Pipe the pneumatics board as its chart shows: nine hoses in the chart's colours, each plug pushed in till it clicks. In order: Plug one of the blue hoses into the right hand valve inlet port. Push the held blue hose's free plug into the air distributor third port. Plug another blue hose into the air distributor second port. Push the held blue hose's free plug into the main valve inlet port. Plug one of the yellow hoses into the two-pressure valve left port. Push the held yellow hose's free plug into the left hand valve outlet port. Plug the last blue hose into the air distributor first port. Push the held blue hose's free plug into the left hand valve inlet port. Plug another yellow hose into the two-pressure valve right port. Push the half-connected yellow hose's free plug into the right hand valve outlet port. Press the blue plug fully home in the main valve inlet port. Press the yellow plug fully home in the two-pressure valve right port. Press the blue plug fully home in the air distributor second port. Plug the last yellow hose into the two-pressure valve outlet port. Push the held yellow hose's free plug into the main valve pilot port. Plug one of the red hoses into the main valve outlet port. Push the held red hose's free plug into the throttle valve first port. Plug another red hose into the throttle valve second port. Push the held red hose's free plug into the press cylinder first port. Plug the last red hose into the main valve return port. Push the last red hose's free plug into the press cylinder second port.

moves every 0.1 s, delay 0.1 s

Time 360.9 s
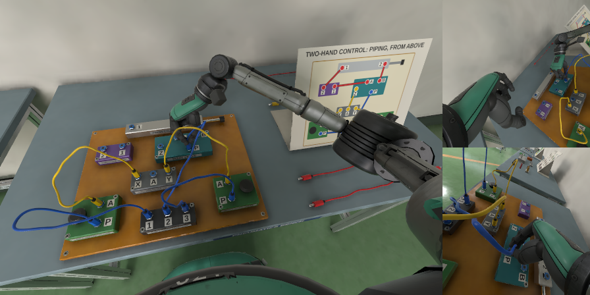C554 R476609336502597476400501494000t516539623i523550625m506555625r490542557l478541552e568567305 L403545314526595517465526410025t517481607i516426607m506456574r490460566l479461560e373529205 E489549

R501513500
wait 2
R501507500t501512496i499495498m500493497
R501502500t500502499i500505501m500501499r500500503l501498502
R501501500t500490501i501517502m501510500r501497505l501498506
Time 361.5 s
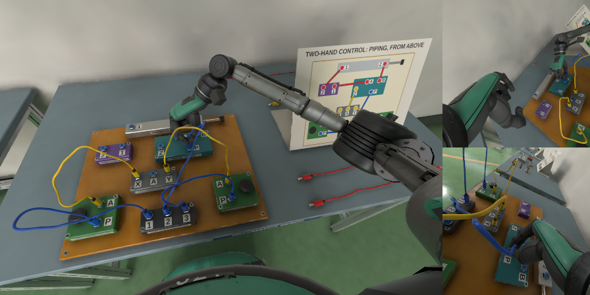C554 R476608336503597476400501494000t516539623i524550625m506556625r489543556l478541551e568567305 L403545314526595517465526410025t517481607i516426607m506456574r490460566l479461560e373529204 E489549

Rt499486501i500517500m500513500r500498505l501499505
R500501499t499484501i501514500m500512500r500499503l500499503
Rt499492500i499507499m500506500r500500502l500500502
Rt500498500i500503500m500501500r500500502
